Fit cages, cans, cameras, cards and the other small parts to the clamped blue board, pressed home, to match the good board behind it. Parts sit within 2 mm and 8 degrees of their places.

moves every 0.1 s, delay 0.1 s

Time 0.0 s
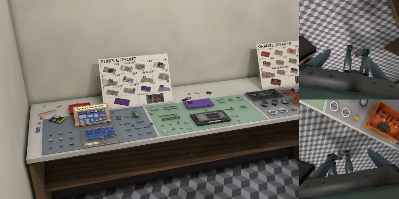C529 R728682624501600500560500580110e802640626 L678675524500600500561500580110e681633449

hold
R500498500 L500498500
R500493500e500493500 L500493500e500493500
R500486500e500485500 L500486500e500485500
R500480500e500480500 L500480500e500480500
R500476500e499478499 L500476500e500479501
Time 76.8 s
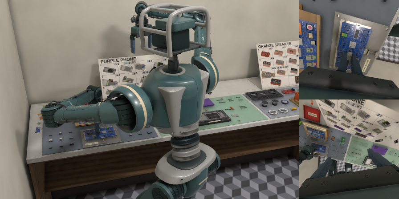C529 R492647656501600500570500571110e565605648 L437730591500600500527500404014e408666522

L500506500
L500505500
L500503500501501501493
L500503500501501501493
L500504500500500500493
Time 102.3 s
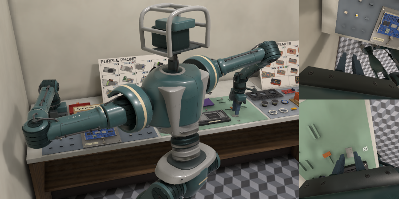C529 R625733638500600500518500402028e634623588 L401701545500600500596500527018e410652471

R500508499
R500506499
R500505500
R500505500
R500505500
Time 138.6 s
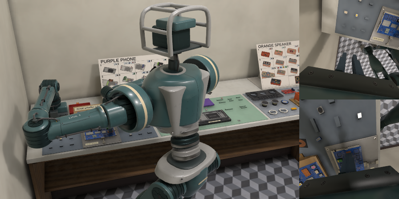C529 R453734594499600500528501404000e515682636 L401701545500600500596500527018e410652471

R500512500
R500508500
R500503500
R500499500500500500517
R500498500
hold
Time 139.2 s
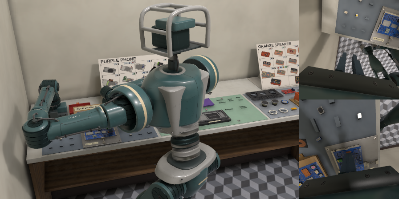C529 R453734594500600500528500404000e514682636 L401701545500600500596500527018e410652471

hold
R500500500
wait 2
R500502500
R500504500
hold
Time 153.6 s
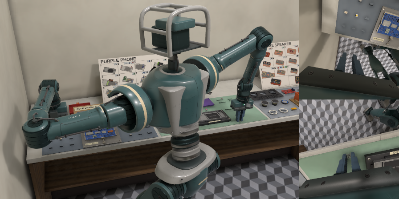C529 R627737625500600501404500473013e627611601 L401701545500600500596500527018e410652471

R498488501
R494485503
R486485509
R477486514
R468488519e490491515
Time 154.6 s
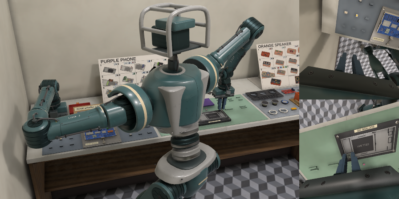C529 R601726639501600500404501473013e619603610 L401701545500600500596500527018e410652471

R449496516
R449496514
R449496512
R448497510
R447497508
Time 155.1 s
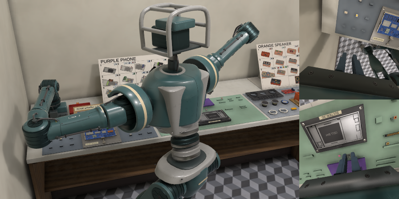C529 R574723647501600501404501473013e618611621 L401701545500600500596500527018e410652471

R447497506
R447498503
R447499500
R447499498
R447499497
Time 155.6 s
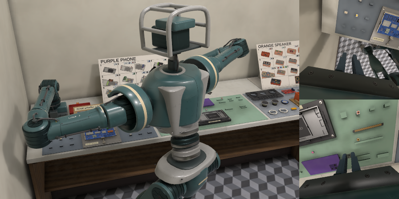C529 R543722648500600501404501473013e613644641 L401701545500600500596500527018e410652471

R447499494
R448499491e453568518
R448500488
R448500485
R449501482499499500500e442531509
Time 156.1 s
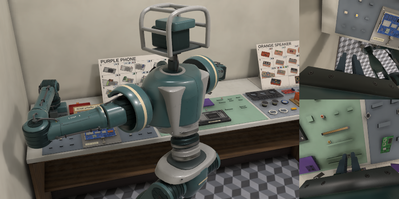C529 R517722644500600501404501473013e595674649 L401701545500600500596500527018e410652471

R450501481e444513510
R450501479e445501511
R452501477e447496509
R453501474e447494505
R454501472e448499498
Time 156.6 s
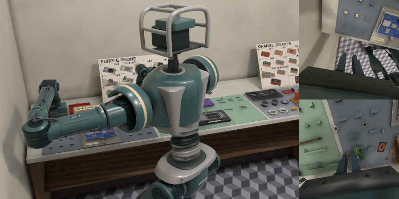C529 R491723633501600501404501472013e564682654 L401701545500600500596500527018e410652471

R455501470e449499494
R457502469e450496492
R458503467e452498487
R460503466
R461503464
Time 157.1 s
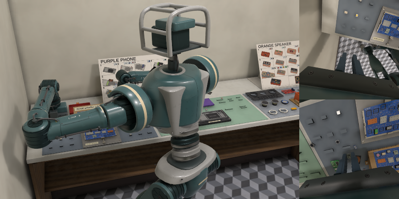C529 R468724617501600501404501472013e536680650 L401701545500600500596500527018e410652471

R463504463
R464505461
R466506460499500500500
R470506462
R475507466
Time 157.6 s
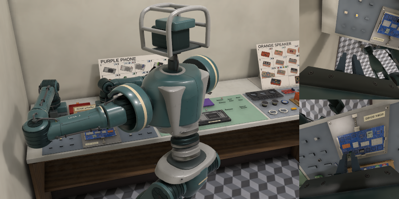C529 R449726596501600500404501472013e514681636 L401701545500600500596500527018e410652471

R481509472
R486510478
R492510487
R496508494
R499505499
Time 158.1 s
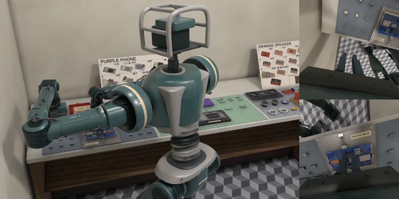C529 R441731585501600500404501472013e504682624 L401701545500600500596500527018e410652471

hold
hold
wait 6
R500502500501500500500
R500504500
R500506499501500500500
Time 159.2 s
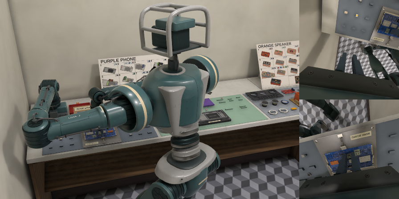C529 R441732585501600501404501472013e504682624 L401701545500600500596500527018e410652471

R500506500
R500504500
R500502500
R500502500
R500502500
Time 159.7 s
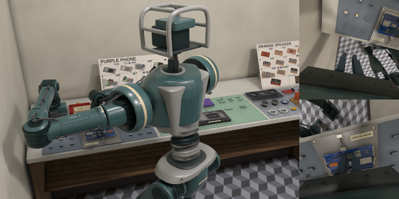C529 R441735585501600502404501472013e504683623 L401701545500600500596500527018e410652471

hold
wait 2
R500501500500500500503
R501501500
R501503500
R501504500
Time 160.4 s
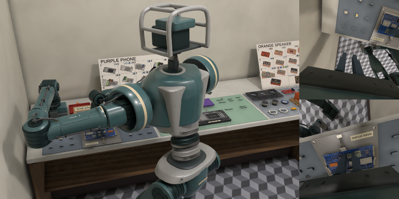C529 R441735585500600502404501472016e504683623 L401701545500600500596500527018e410652471

R501505500497500499500
R501505500494500498500
R501505500492500498500
R500504501492500498500
R500503501495500498500
R501501501
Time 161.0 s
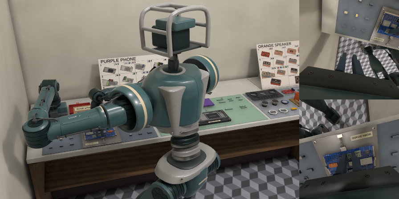C529 R441735585503600490404500472016e506684624 L401701545500600500596500527018e410652471

R500499500
R500498500501500500500
R500498500
hold
hold
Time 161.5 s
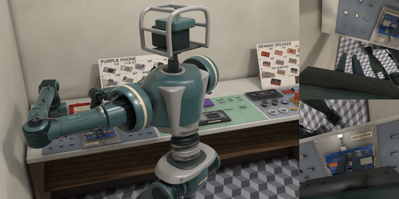C529 R441734585503600491404501472016e505684624 L401701545500600500596500527018e410652471

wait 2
R500499500
R500498500501500500500
R500499499506500502500
R499500499510500503500
R499500499507500502500
hold
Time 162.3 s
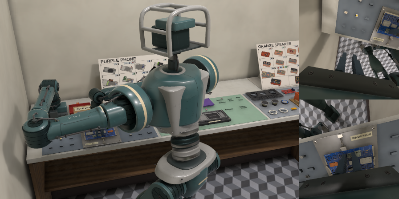C529 R441734585501600499404500472016e504683624 L401701545500600500596500527018e410652471

hold
R500500500500500500484
hold
hold
hold
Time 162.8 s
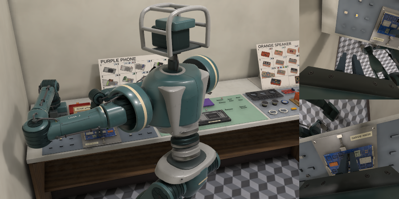C529 R440734585500600501404501472003e504683623 L401701545500600500596500527018e410652471

hold
R500502500
R500505501
R500506501
R501508501
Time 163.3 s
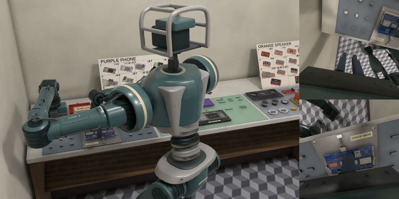C529 R440734585500600501404500472000e504683623 L401701545500600500596500527018e410652471

R501510501
R501512501
R501513501
R501515501
hold
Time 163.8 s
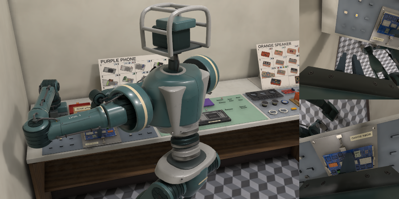C529 R440735585499600501404500472000e504683623 L401701545500600500596500527018e410652471

hold
R501511501
R501507500
R501503500
R501499499500500499514
R503498494
R504498488
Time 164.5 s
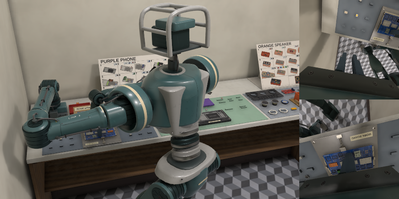C529 R440734584501600501404501472000e504683623 L401701545500600500596500527018e410652471

R503499490
R501501496
R500503500
R500504500
R500504500
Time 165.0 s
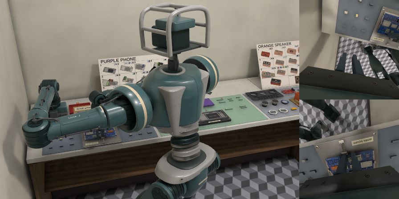C529 R442734581501600501404501472014e504684622 L401701545500600500596500527018e410652471

hold
hold
R500503500500500500497
hold
hold
hold
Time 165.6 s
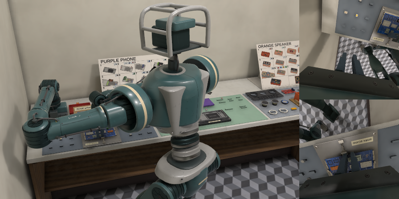C529 R441735581500600501404500472011e504684622 L401701545500600500596500527018e410652471

hold
hold
R500501500
R500500500
hold
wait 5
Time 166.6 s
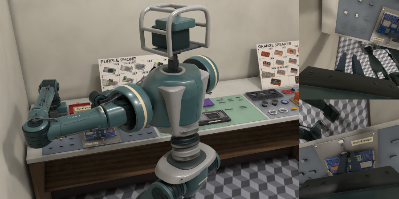C529 R441734581500600501404501472011e504684622 L401701545500600500596500527018e410652471

hold
hold
R500500500500500500504
hold
hold
R501500500
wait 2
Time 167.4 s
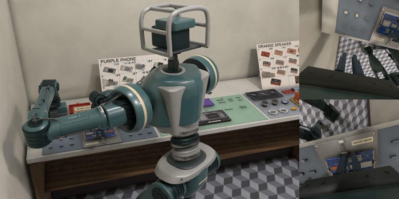C529 R442734581500600501404501472015e504684622 L401701545500600500596500527018e410652471

hold
R500499500
hold
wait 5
R500497500
R500494500
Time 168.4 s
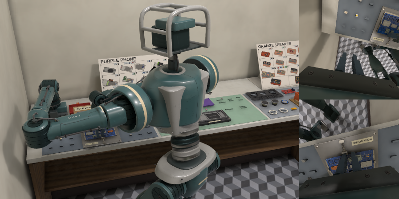C529 R442734581500600501404501472015e504683622 L401701545500600500596500527018e410652471

R501490501500498500500
R503488503500495500503
R508486507500491500500
R512487510500489500500
R516488516500487500500
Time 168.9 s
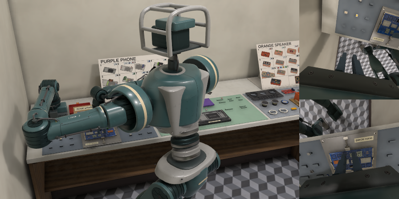C529 R445727584500600501408500461018e505681627 L401701545500600500596500527018e410652471

R519489521500485500500
R521491525500483500500
R520493527500482500500
R518495530500482500500
R516496531500482499500
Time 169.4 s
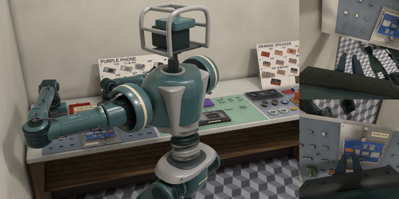C529 R454723595499600501422500438018e513678637 L401701545500600500596500527018e410652471

R513497533500482499500
R510498534500482500500
R507499535500482500500
R504500535500481500500
R501501535500481500500
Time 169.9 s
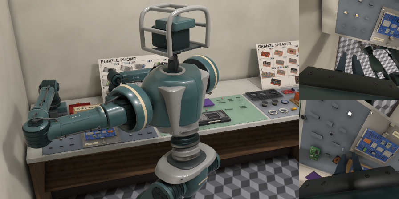C529 R460722613500600500447500415018e525674647 L401701545500600500596500527018e410652471

R498502536500482500500
R495502535500482500500
R492504535501482500500
R489505533501482500500
R487507532500482500500
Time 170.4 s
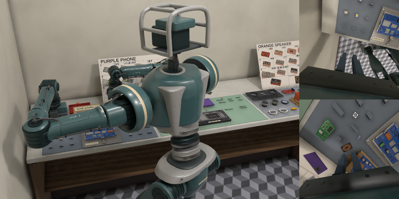C529 R457724634500600500481500402018e529670651 L401701545500600500596500527018e410652471

R486509527500483500500
R487510523500485500500
R488510517500487501500
R491511511501490501500
R495511506501494501500
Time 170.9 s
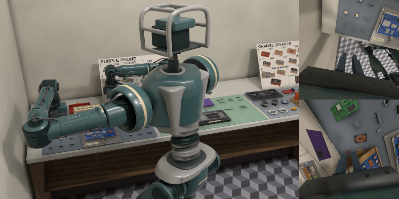C529 R450729645500600500507500400018e525669649 L401701545500600500596500527018e410652471

R498508502500496500500
R500505500
hold
hold
hold
hold
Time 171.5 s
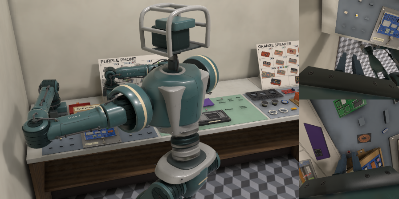C529 R450731645500600500510500401018e525670649 L401701545500600500596500527018e410652471

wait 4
R501504501500497500500
R502508501501495500500
R503510501501493499500
R502509500501493499500
R501508500
R500507500
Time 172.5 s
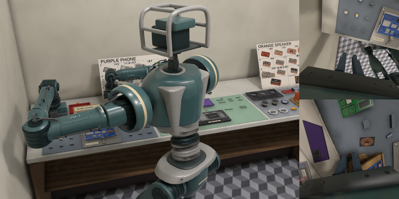C529 R451735646501600501519501402018e525671648 L401701545500600500596500527018e410652471

R500506500
R500505500
R500504500
R500503500
R500502500
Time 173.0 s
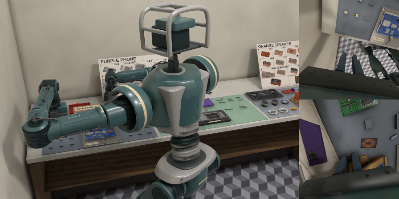C529 R451738646501600501520501402018e525673648 L401701545500600500596500527018e410652471

hold
hold
R500500500
R500498500
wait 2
R501500500500500500482
hold
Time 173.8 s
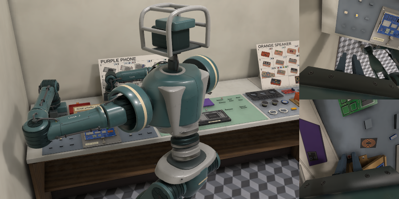C529 R451738646501600501520501402018e525673648 L401701545500600500596500527018e410652471

R500500500
hold
hold
hold
R500497500
R500494500
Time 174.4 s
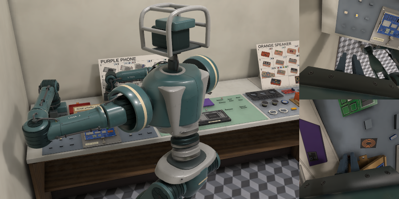C529 R451738646501600501520501402010e525673648 L401701545500600500596500527018e410652471

R500489500500501500500
R501486499500503500500
R502484496500507500500
R504485492500510500500
R505485485500513500500
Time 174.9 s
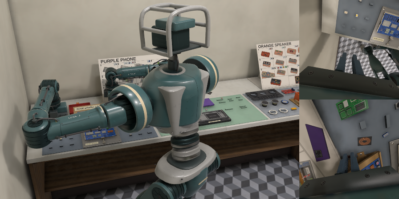C529 R452731644501600501513501401010e526670649 L401701545500600500596500527018e410652471

R507486480500516500500
R507488476499517500500
R506490473499518500500
R504492471500518500500
R502494470500518500500e495507495
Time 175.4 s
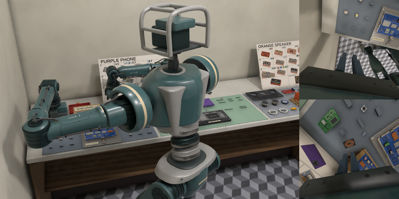C529 R455724633500600501483501402010e527670650 L401701545500600500596500527018e410652471

R499495470499518500500
R497496471499518500500
R493497471500518500500
R491499471500518500500
R488500472500518500500
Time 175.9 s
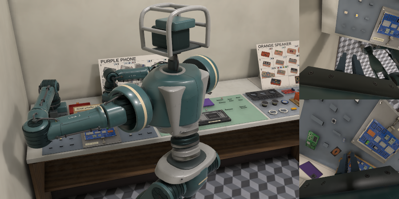C529 R453722617500600501452501413010e523673647 L401701545500600500596500527018e410652471

R486500474500518500500
R483501475500518500500
R480502477500518500500
R478504479500518500500
R477505481500518500500
